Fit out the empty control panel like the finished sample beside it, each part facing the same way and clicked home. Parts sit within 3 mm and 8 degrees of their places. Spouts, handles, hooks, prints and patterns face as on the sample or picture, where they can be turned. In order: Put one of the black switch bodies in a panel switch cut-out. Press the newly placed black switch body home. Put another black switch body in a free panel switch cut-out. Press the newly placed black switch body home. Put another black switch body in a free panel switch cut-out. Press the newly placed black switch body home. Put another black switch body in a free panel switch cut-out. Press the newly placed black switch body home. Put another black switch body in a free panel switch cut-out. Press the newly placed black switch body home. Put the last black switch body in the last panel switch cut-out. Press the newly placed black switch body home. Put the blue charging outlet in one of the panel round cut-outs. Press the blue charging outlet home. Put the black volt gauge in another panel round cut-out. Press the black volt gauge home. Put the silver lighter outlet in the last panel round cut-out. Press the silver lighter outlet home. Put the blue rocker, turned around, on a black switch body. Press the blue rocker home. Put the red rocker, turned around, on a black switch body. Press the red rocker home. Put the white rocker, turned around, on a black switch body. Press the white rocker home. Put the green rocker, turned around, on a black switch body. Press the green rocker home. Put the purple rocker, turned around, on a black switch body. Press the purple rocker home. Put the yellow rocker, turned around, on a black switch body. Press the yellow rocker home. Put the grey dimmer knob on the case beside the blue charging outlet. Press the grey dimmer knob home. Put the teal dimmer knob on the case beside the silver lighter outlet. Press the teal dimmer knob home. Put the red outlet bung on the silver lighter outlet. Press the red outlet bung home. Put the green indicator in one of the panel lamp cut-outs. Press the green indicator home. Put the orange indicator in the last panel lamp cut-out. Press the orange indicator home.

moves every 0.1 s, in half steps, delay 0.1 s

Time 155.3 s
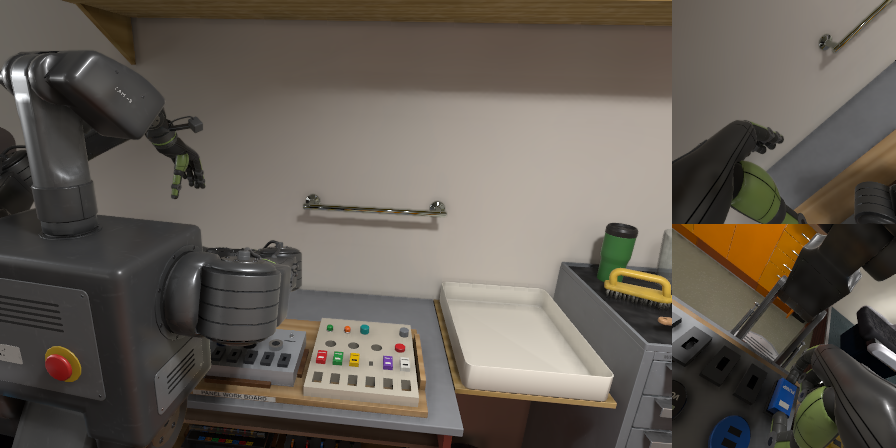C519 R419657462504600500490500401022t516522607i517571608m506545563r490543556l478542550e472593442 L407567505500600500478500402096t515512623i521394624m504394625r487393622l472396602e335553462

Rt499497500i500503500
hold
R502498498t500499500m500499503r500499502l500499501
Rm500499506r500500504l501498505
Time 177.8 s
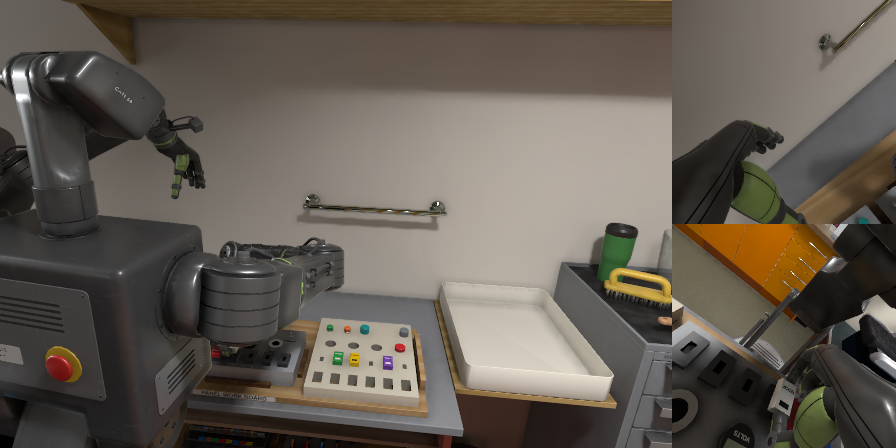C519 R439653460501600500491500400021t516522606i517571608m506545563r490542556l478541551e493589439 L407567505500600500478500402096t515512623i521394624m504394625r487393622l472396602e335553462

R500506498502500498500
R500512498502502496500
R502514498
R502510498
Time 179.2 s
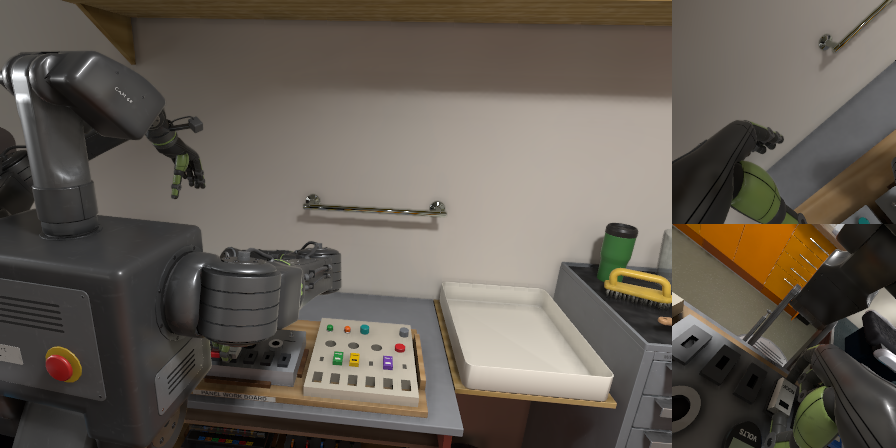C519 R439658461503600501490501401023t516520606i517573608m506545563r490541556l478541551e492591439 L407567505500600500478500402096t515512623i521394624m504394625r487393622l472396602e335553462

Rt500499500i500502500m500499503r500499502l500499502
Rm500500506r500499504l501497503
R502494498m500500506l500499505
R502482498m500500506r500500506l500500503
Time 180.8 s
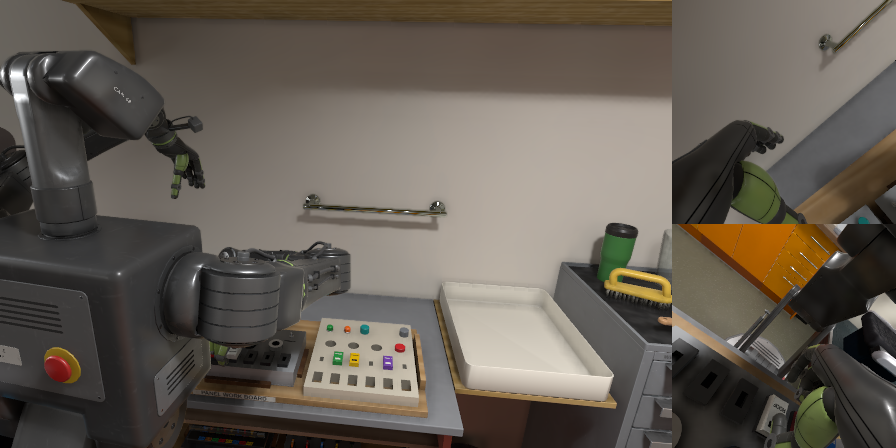C519 R439656455500600503490503401024t516520605i516576608m506543574r490540566l478539560e497591438 L407567505500600500478500402096t515512623i521394624m504394625r487393622l472396602e335553462

Rt500497502
hold
R503532490
R503528490t499496503
R503508490
R505488492492504499500t499495503
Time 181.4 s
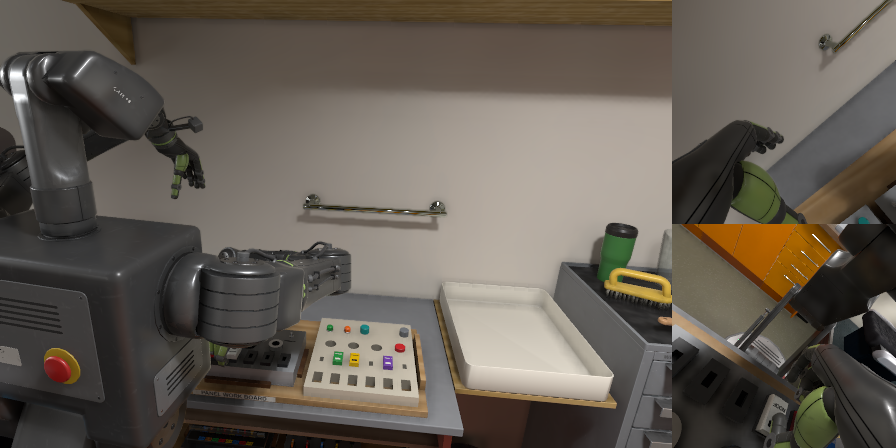C519 R439656455500600504490504401025t517520605i516576608m506543574r490540566l478539560e497591438 L407567505500600500478500402096t515512623i521394624m504394625r487393622l472396602e335553462

R516480497494520501500
R530478501498540500500t500499500
R545486504500560500500t500502499e566496468
R553494506500572502500e577496457
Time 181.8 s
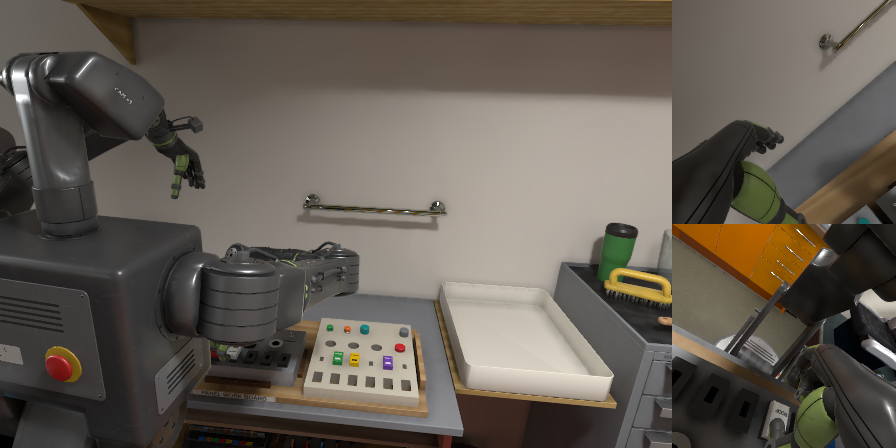C519 R442653455501600501474501403029t516515608i516576608m506543574r490540566l478539560e503590436 L407567505500600500478500402096t515512623i521394624m504394625r487393622l472396602e335553462

R555496507500576502500t500502499e580498447
R555498507500576502500e575500441
R557498509500576500500e573498436
R555498507500576500500e567498432
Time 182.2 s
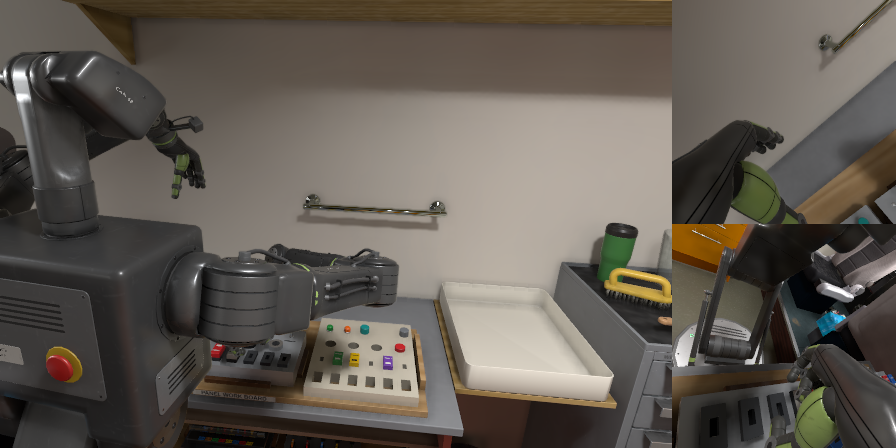C519 R454652457500600500426500432027t516518607i516576608m506543574r490540566l478539560e521590424 L407567505500600500478500402096t515512623i521394624m504394625r487393622l472396602e335553462

R555498505500576500500e560494431
R555498507502576500500e556486429
R555498507502576500500
R555498507502576500500
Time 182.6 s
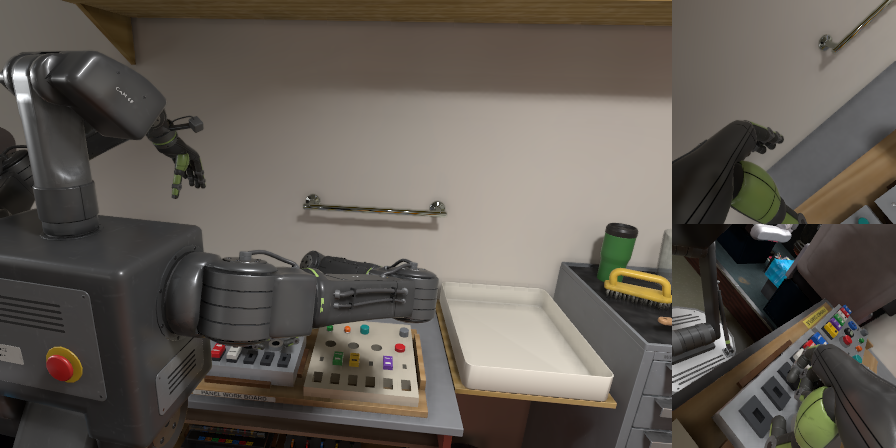C519 R466652460500600500401500484027t516518607i516576608m506543574r490540566l478539560e535588409 L407567505500600500478500402096t515512623i521394624m504394625r487393622l472396602e335553462

R555496507500576500500
R553498506500576502500
R553498506500578500500
R553498506500578500500
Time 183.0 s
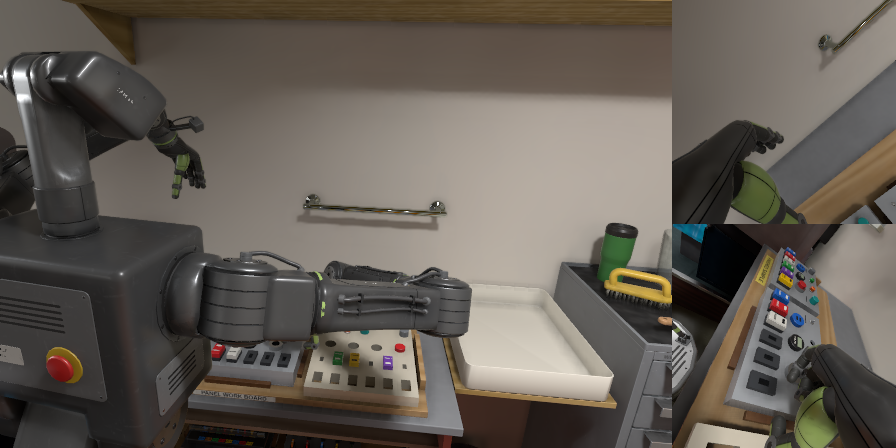C519 R478652462499600500409499541027t516518607i516576608m506543574r490540566l478539560e543585394 L407567505500600500478500402096t515512623i521394624m504394625r487393622l472396602e335553462

R553498506502578500500
R553498506502578500500
R551496506500578500500
R551500508500576500500
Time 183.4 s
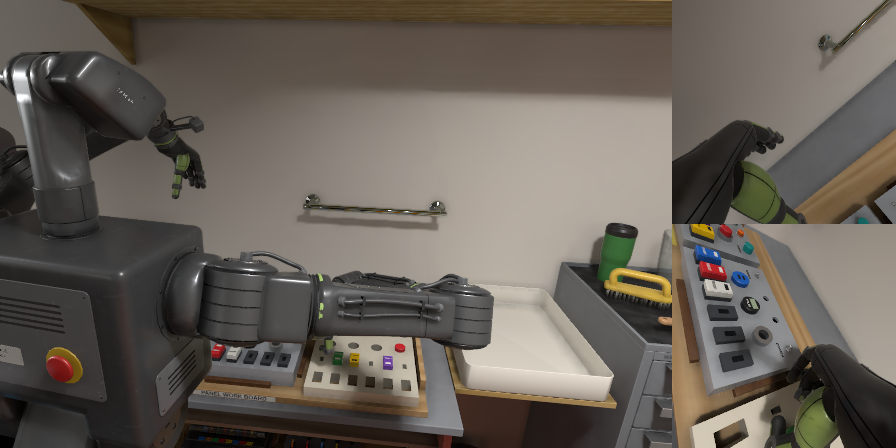C519 R490652464499600500447499585027t516518607i516576608m506543574r490540566l478539560e547582383 L407567505500600500478500402096t515512623i521394624m504394625r487393622l472396602e335553462

R551508508502574500500e499508494
R545518506502566500500
R528528504500544500500
R512532501500522500500
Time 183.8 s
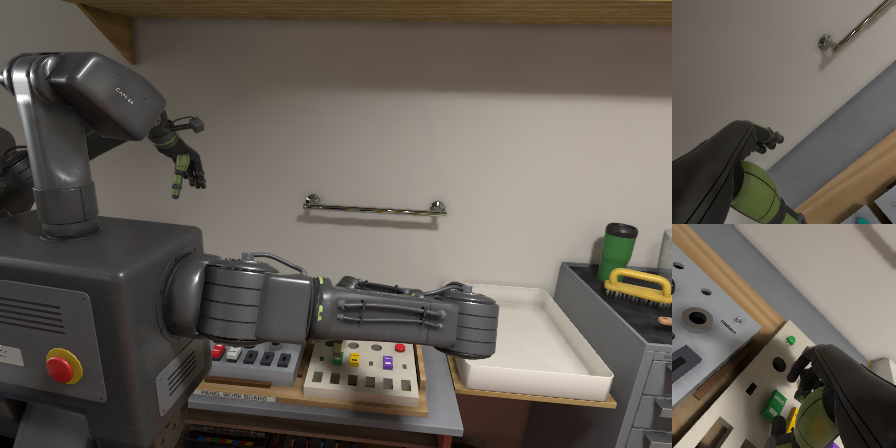C519 R501654466498600501499499600027t516518607i516576608m506543574r490540566l478539560e547584381 L407567505500600500478500402096t515512623i521394624m504394625r487393622l472396602e335553462

R504520500
R498506498500502498500
hold
hold
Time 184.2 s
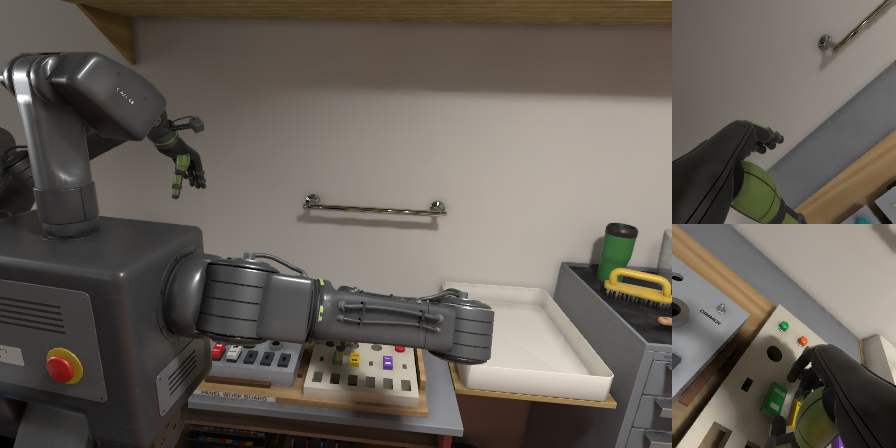C519 R503659466499600501509499600027t516518607i516576608m506543574r490540566l478539560e546587382 L407567505500600500478500402096t515512623i521394624m504394625r487393622l472396602e335553462

hold
hold
hold
R498496500
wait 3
R498510498500502500500
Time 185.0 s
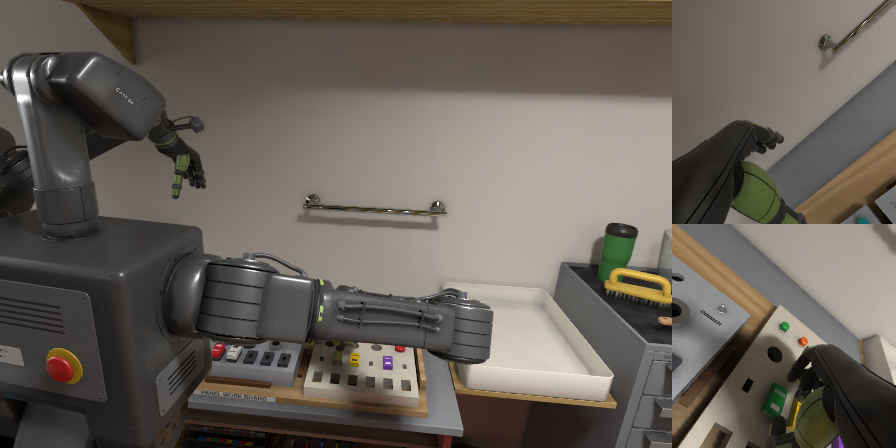C519 R503659466499600501509500600027t516518607i516576608m506543574r490540566l478539560e546587382 L407567505500600500478500402096t515512623i521394624m504394625r487393622l472396602e335553462

R498520498
R498522498
R500518498
R498510498
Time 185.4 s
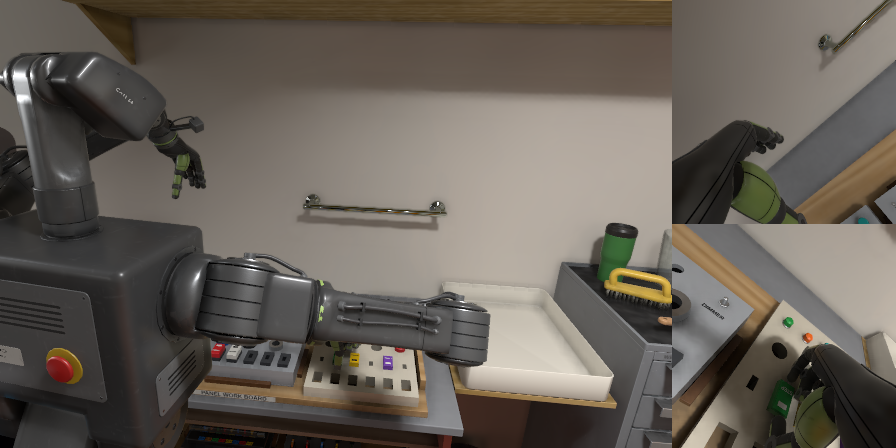C519 R503663466499600500510500600027t516518607i516576608m506543574r490540566l478539560e545589383 L407567505500600500478500402096t515512623i521394624m504394625r487393622l472396602e335553462

R498502498
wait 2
Rt501505500i501495500
hold
Ri501495500
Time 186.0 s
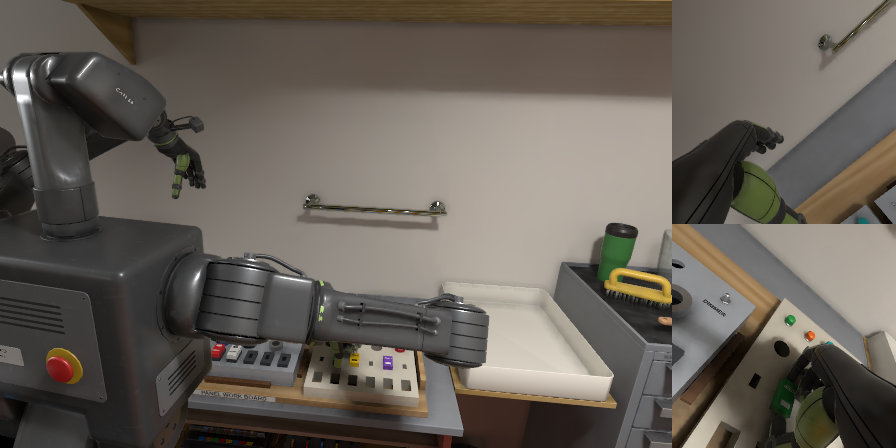C519 R503664466499600500510500600025t516519607i517575608m506543574r490540566l478539560e545590383 L407567505500600500478500402096t515512623i521394624m504394625r487393622l472396602e335553462

Rt500498499i500499499
Rt500501499i500497499m500500499r500500498l500500499
Rt500505498i500494497m500500497r500500497l501500497
Rt500506499r500500497
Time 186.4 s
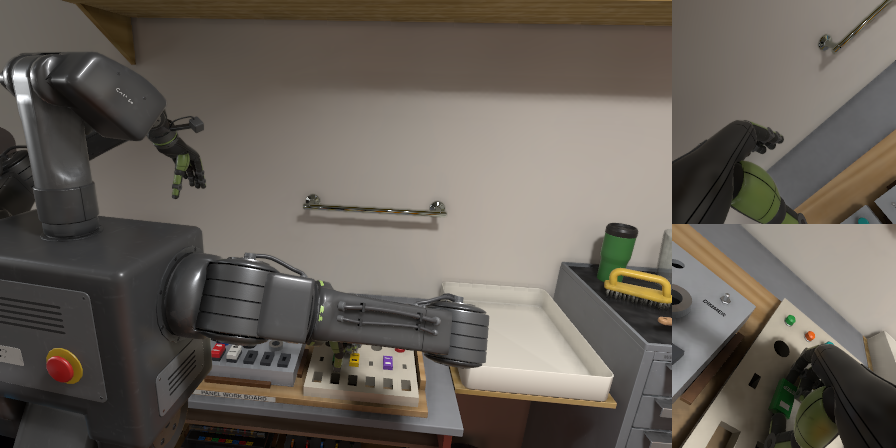C519 R503664466499600500510500600023t517520606i517572608m506543574r490540566l478539559e545590383 L407567505500600500478500402096t515512623i521394624m504394625r487393622l472396602e335553462

Rt500506499i501492498m500500497r500500497l501501497
Rt500507498m500500497r500500497
Rm500500497r500500497l500500498
Rm500500497r500500497l500500498
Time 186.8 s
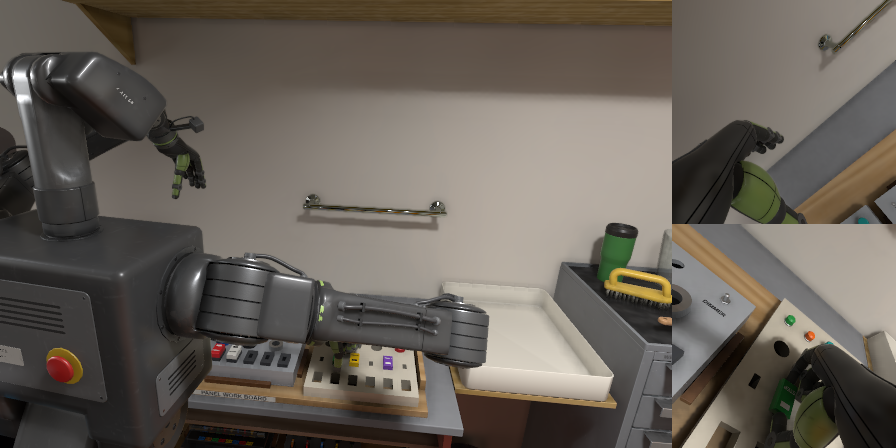C519 R503664466499600500510500600021t516521606i517571607m506543570r490540562l479540556e545589383 L407567505500600500478500402096t515512623i521394624m504394625r487393622l472396602e335553462

R498496498
R498492498m500500497r500501497l500501498
R500484500
R500476498m500500497l500501498
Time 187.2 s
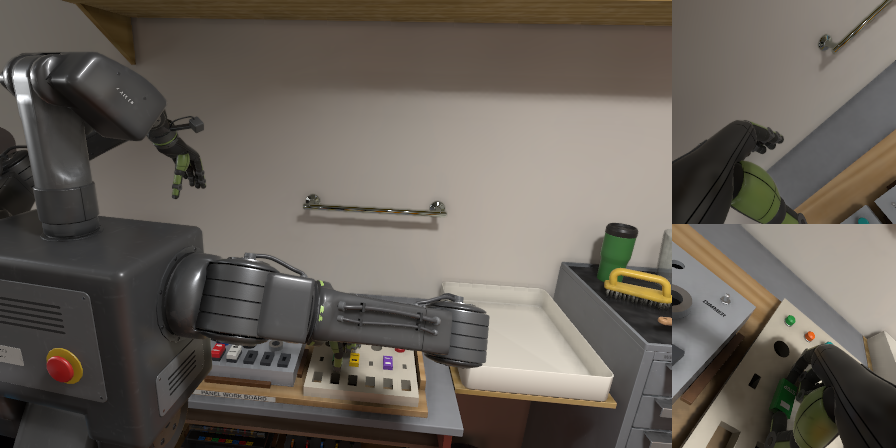C519 R503664466499600500510500600021t516522606i517571608m506543567r490540559l479540553e545589383 L407567505500600500478500402096t515512623i521394624m504394625r487393622l472396602e335553462

R494464499500494500500m500501498r499501499
R488450497500484500500
R478452496500466500500
R465468495500442500500m500501499r500501499
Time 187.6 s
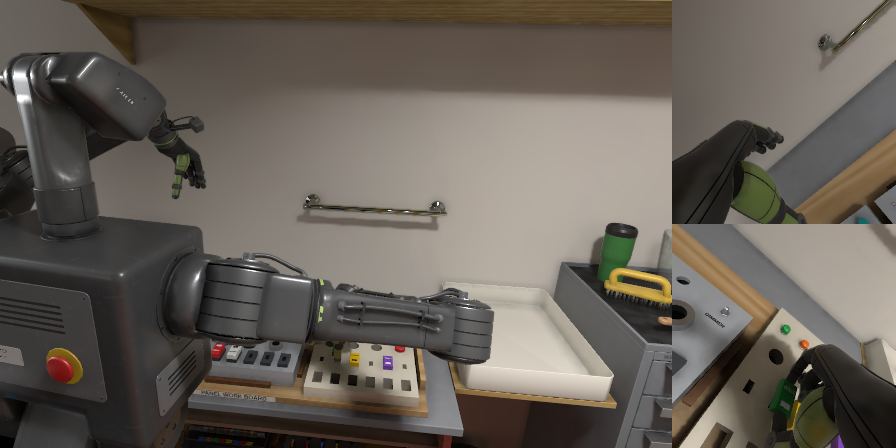C519 R502656466499600501504500600021t516522606i517571608m506544564r490541557l478541552e546586382 L407567505500600500478500402096t515512623i521394624m504394625r487393622l472396602e335553462

R457484496500428500500
R456492498500424500500e500482520
R455496496500424500500e495486533
R455498496500426500500
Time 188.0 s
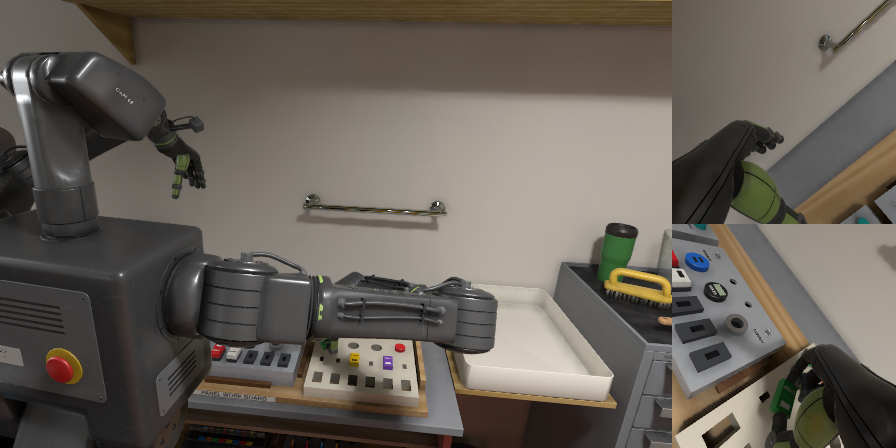C519 R494652465499600500456500590021t516522606i517571608m506545563r490542556l478541551e547582383 L407567505500600500478500402096t515512623i521394624m504394625r487393622l472396602e335553462

R453498494500424500500
R453498494500422500500
R451498494500420500500
R449498494500420500500
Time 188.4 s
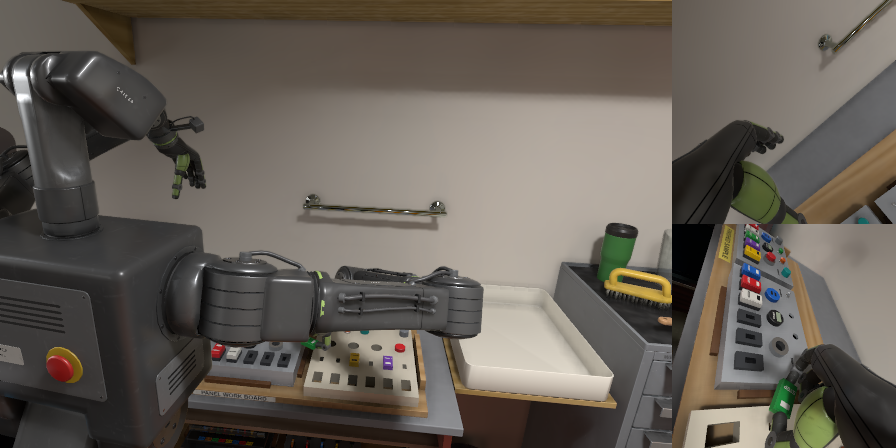C519 R484652464500600500414500552021t516522606i517571608m506545563r490542556l478541551e544583392 L407567505500600500478500402096t515512623i521394624m504394625r487393622l472396602e335553462

R451498492500422500500
R451498492498422500500e460512572
R451498494500422500500e452508576
R453496494500422500500e446508575
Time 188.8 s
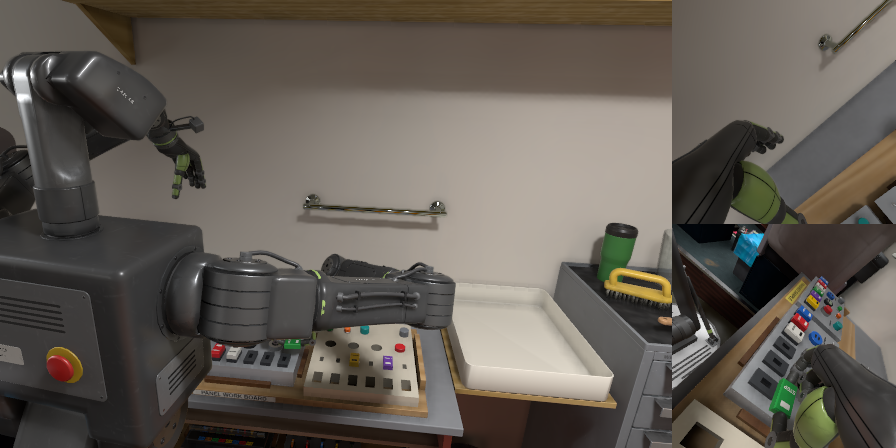C519 R474652463500600499400500494021t516522606i517571608m506545563r490542556l478541551e537587406 L407567505500600500478500402096t515512623i521394624m504394625r487393622l472396602e335553462

R453498492500422500500e440506575
R453500492500422498500
R453498494500422498500
R453498494500422500500
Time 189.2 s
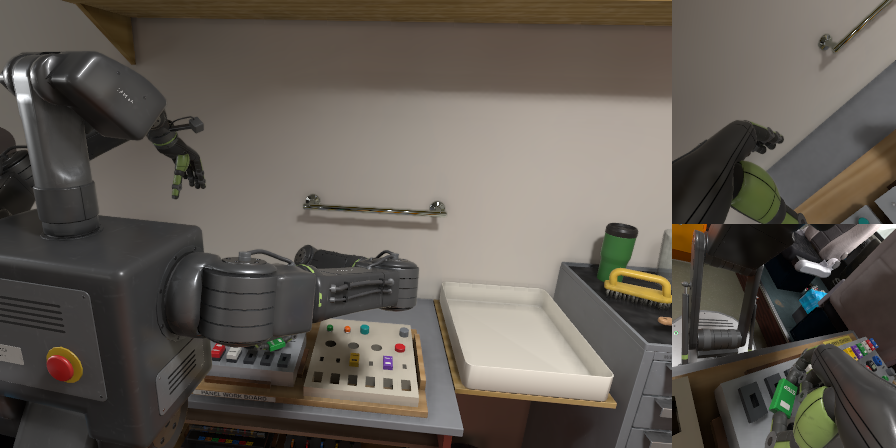C519 R464652462500600500421500439021t516522606i517571608m506545563r490542556l478541551e525588421 L407567505500600500478500402096t515512623i521394624m504394625r487393622l472396602e335553462

R453498492500424500500
R457500492500428498500e428496548
R463502493500438498500e435494540
R473504494500454500500e452498526
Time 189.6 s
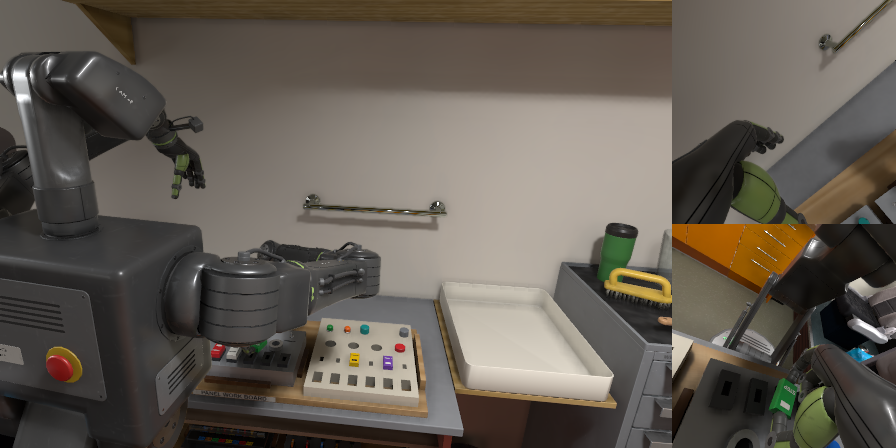C519 R454652460501600500467500406021t516522606i517571608m506545563r490542556l478541551e509588433 L407567505500600500478500402096t515512623i521394624m504394625r487393622l472396602e335553462

R486506495500472500500
R496504496
R502500496500498500500
hold
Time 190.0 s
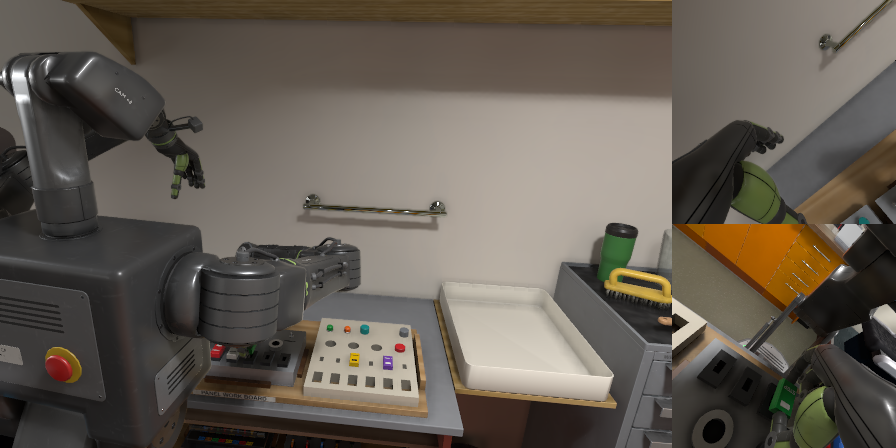C519 R449654460501600500490500400021t516522606i517571608m506545563r490542556l478541551e502588437 L407567505500600500478500402096t515512623i521394624m504394625r487393622l472396602e335553462

R500498498
R500502498
R500508498500500502500
R502510498
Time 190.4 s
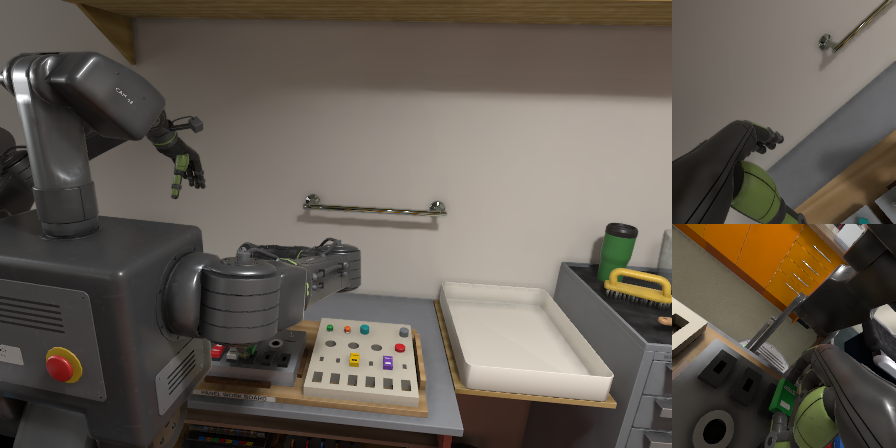C519 R450654459501600500490500400021t516522606i517571608m506545563r490542556l478541551e502588437 L407567505500600500478500402096t515512623i521394624m504394625r487393622l472396602e335553462

R502510498
R502510498
R502508498
R500506498
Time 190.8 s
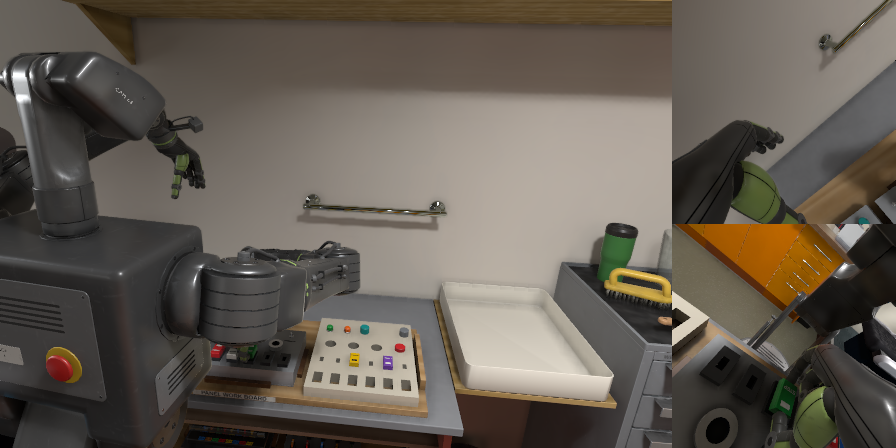C519 R450657460500600500491500400021t516522606i517571608m506545563r490542556l478541551e501590436 L407567505500600500478500402096t515512623i521394624m504394625r487393622l472396602e335553462

hold
hold
Rt500505499i501493498r500501500
Rt500502500i501497499
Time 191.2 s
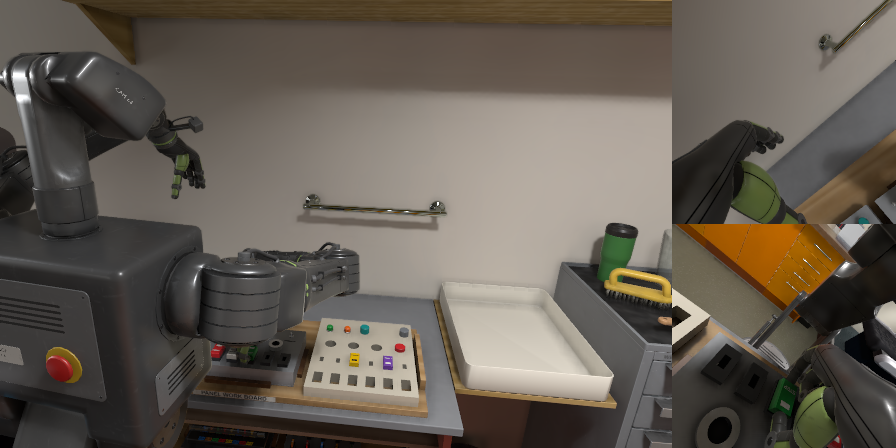C519 R450658460500600500491500400021t517522606i517571608m506545563r490542556l478541551e501591436 L407567505500600500478500402096t515512623i521394624m504394625r487393622l472396602e335553462

Rt500499500i500501500r500499500
Rt499497500i499503500r500499500
Rt499496500i499503500
hold
Rt500499500i500502500m500499502r500500501l500499501
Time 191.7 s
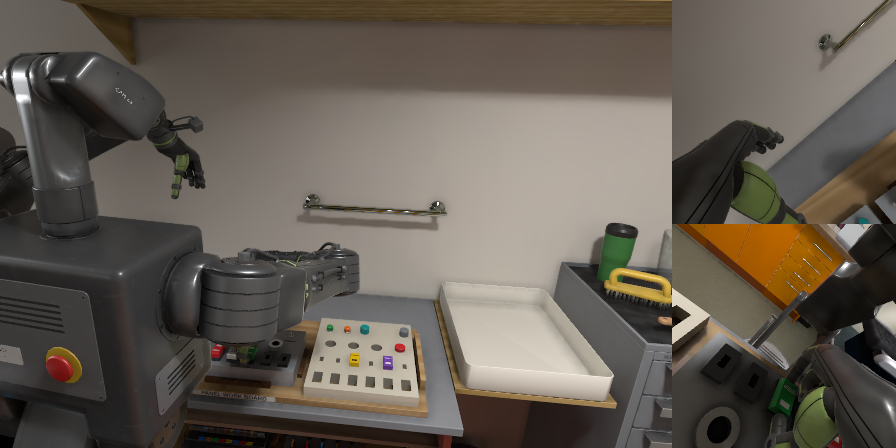C519 R450658460500600500491500400026t516519607i516574608m506545563r490542556l478541551e501591436 L407567505500600500478500402096t515512623i521394624m504394625r487393622l472396602e335553462

Rm500499505r500498503l500499504
R502496498m500500506r500499506l500499503
R502486498m500500506r500499504l501499506
R502474496m500500506r500500503l501499504
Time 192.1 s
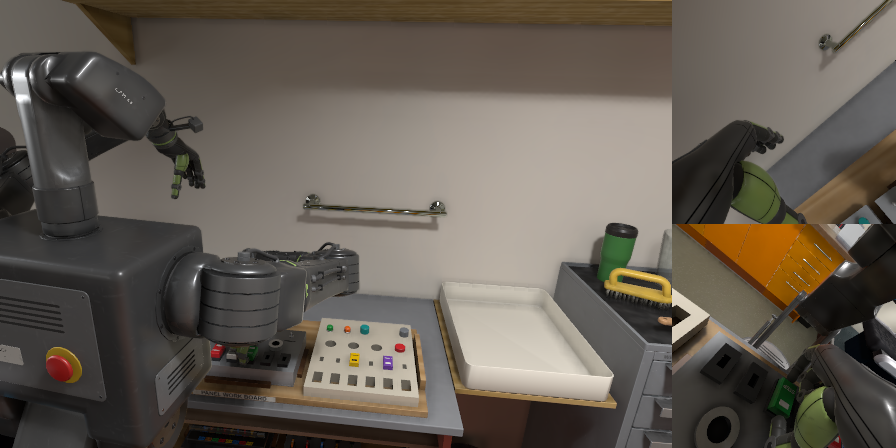C519 R450658460500600500491500400027t516518607i516576608m506544567r490540560l478540554e501591436 L407567505500600500478500402096t515512623i521394624m504394625r487393622l472396602e335553462

R499476484m500499505r500500502l501499504
R497488468r500500502
R497500468r500500502l500500501
R500506478500500498500r500500502
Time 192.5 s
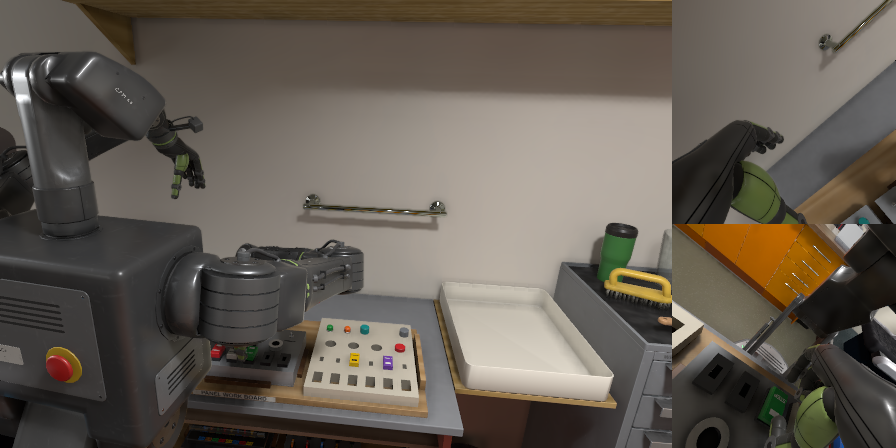C519 R449654457500600500491500400027t516518607i516576608m506543574r490540564l479539559e504589435 L407567505500600500478500402096t515512623i521394624m504394625r487393622l472396602e335553462

R501512488r500500502
R499518494e496504500
R500522496
R501526494
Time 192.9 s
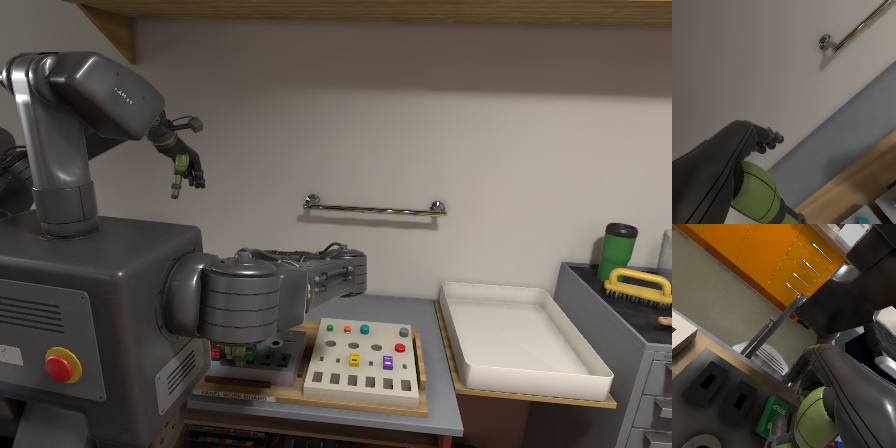C519 R449655454501600501490501400026t516519606i516576608m506543574r490540566l479539559e505590435 L407567505500600500478500402096t515512623i521394624m504394625r487393622l472396602e335553462

R501530492
R501532492
hold
R501532490t499497502
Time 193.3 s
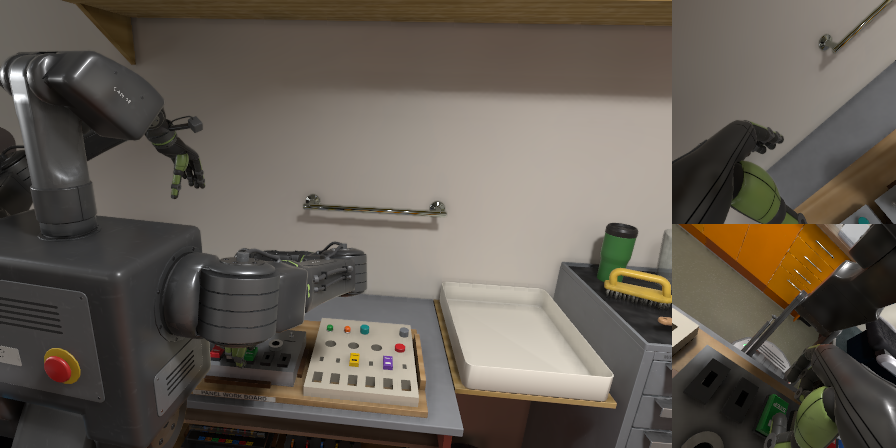C519 R449656455501600503490503401024t517520605i516576608m506543574r490540566l479539559e505590435 L407567505500600500478500402096t515512623i521394624m504394625r487393622l472396602e335553462

hold
hold
R501508490t499496503
R503488490492502501500
R520480496494520501500t499497502
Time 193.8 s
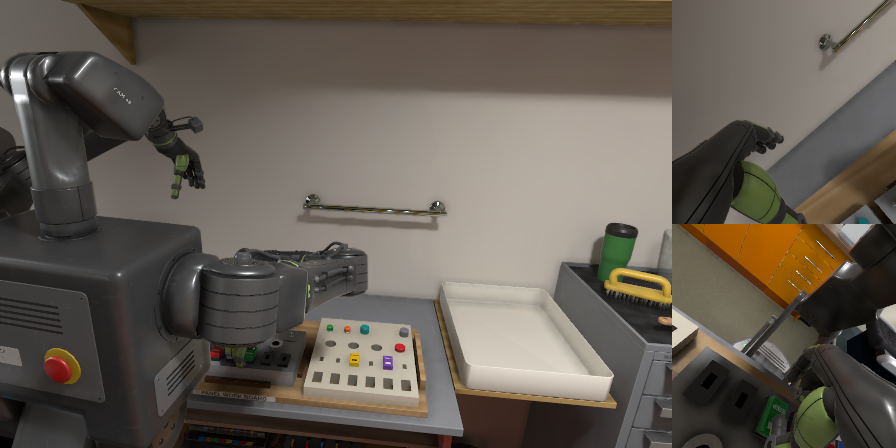C519 R449655454501600502490502401027t516518607i516576608m506543574r490540566l479539559e505589435 L407567505500600500478500402096t515512623i521394624m504394625r487393622l472396602e335553462

R538478501498542500500t500499500
R556484503500560500500t501501499e567492458
R569492504500570502500t501502499e576490445
R573496506500576502500e577494435
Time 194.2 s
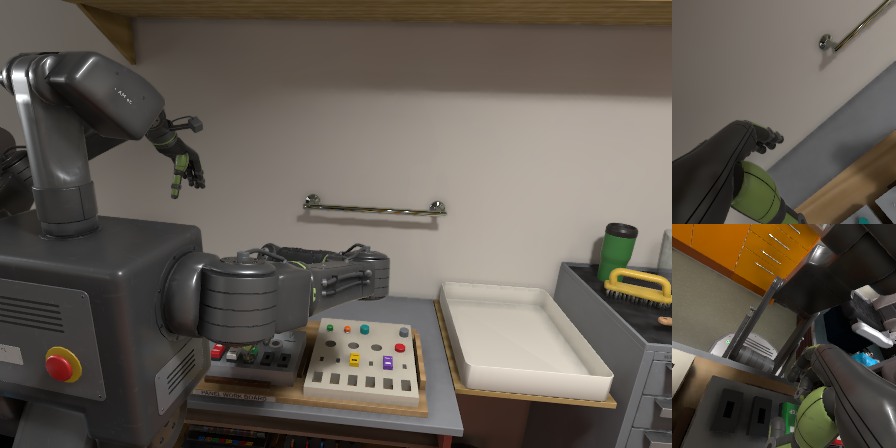C519 R459652455501600500456501410028t516517607i516576608m506543574r490540566l479539559e515588429 L407567505500600500478500402096t515512623i521394624m504394625r487393622l472396602e335553462

R573498506500578500500t500501499e572496430
R573498506500576500500e566494426
R571498506500576500500e560492423
R571498504502576500500e552490423
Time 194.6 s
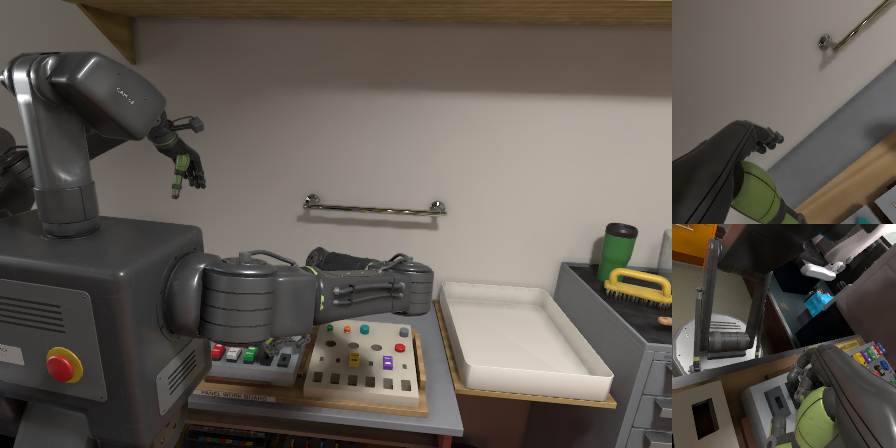C519 R475652457500600500414500450026t516518606i516576608m506543574r490540566l479539559e532587414 L407567505500600500478500402096t515512623i521394624m504394625r487393622l472396602e335553462

R571498504502576500500
R571498506502576502500
R571498506500576502500
R571498504500576500500
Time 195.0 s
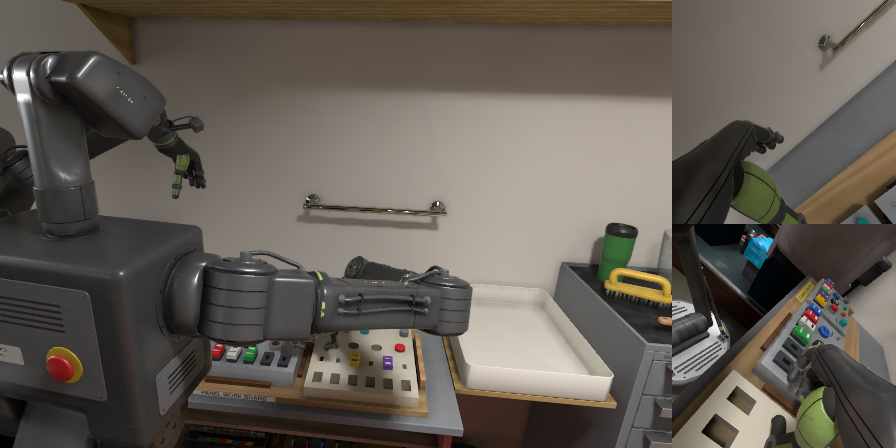C519 R491652459499600500400499506026t516518606i516576608m506543574r490540566l479539559e542584396 L407567505500600500478500402096t515512623i521394624m504394625r487393622l472396602e335553462

R571498504500576498500
R571496504502578500500e517476440
R569498504502578500500
R569498504500576500500
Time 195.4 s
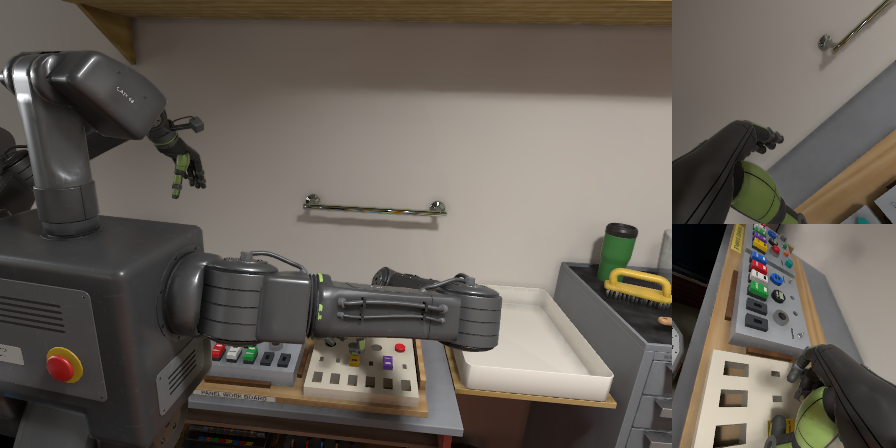C519 R507652461499600500421499561026t516518606i516576608m506543574r490540566l479539559e547580381 L407567505500600500478500402096t515512623i521394624m504394625r487393622l472396602e335553462

R569498504500576500500
R569496504502578500500
R567498504500578500500
R565508505500574500500
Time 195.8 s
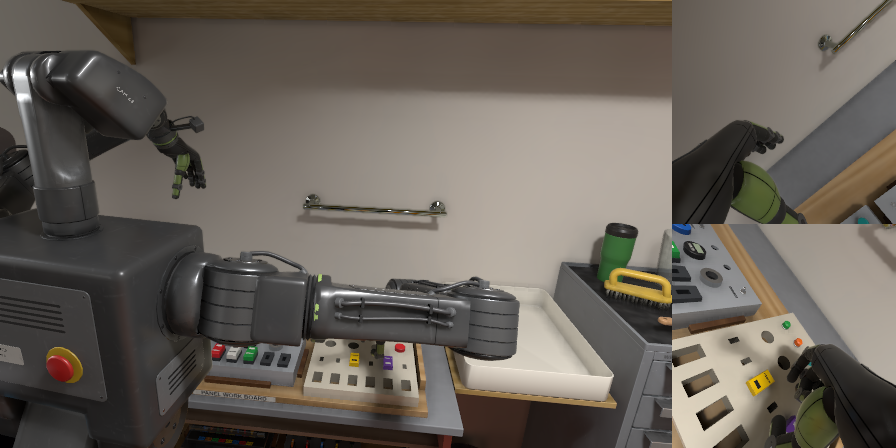C519 R522652462499600501467499595026t516518606i516576608m506543574r490540566l479539559e549577371 L407567505500600500478500402096t515512623i521394624m504394625r487393622l472396602e335553462

R557518505502566498500
R538528503500544498500
R518532500500522500500
R504520500
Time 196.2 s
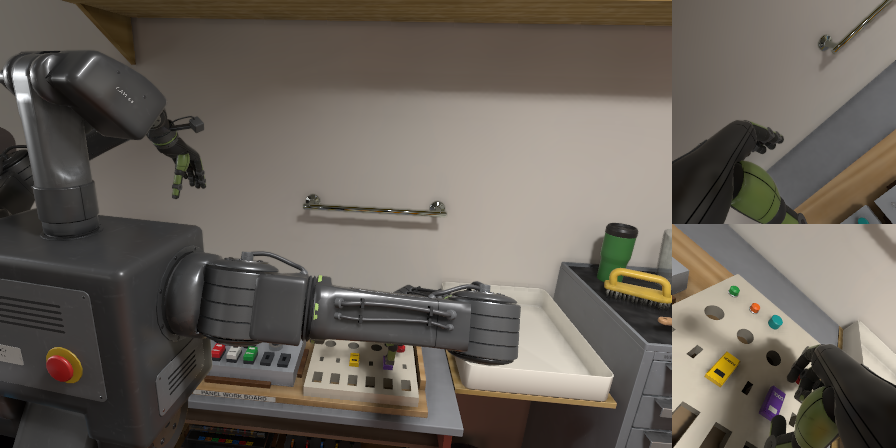C519 R533657463499600501507499600026t516518606i516576608m506543574r490540566l479539559e549578370 L407567505500600500478500402096t515512623i521394624m504394625r487393622l472396602e335553462

R498506498
R498498498500502498500
hold
R498498498500500500500
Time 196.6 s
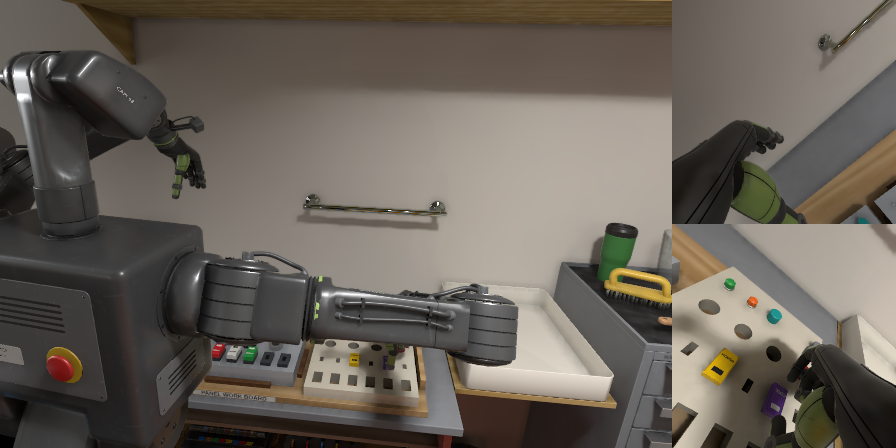C519 R533659464499600501510499600026t516518606i516576608m506543574r490540566l479539559e549579370 L407567505500600500478500402096t515512623i521394624m504394625r487393622l472396602e335553462

R498498498
hold
R498498498
R498508498
R498518498
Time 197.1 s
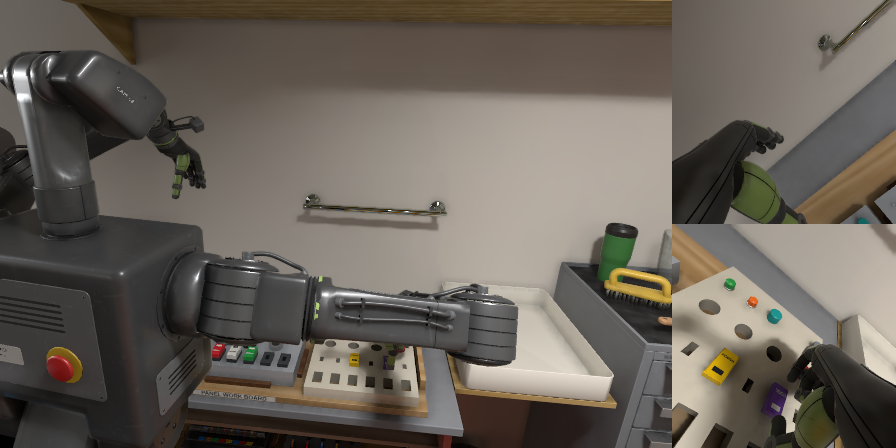C519 R533659464499600501509499600026t516518606i516576608m506543574r490540566l479539559e549579370 L407567505500600500478500402096t515512623i521394624m504394625r487393622l472396602e335553462

R498522498
R498518500
R498510500
hold
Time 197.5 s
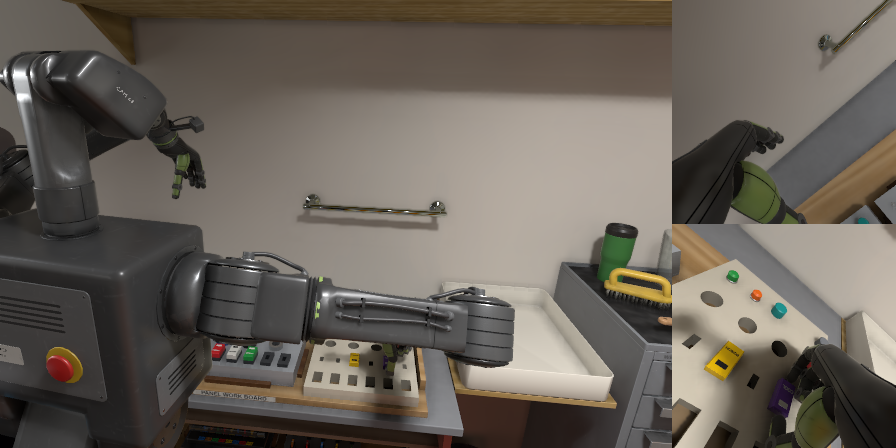C519 R533664464498600501510499600026t516518606i516576608m506543574r490540566l479539559e549581372 L407567505500600500478500402096t515512623i521394624m504394625r487393622l472396602e335553462

hold
hold
Rt500504500i500495500
hold
Ri501495500
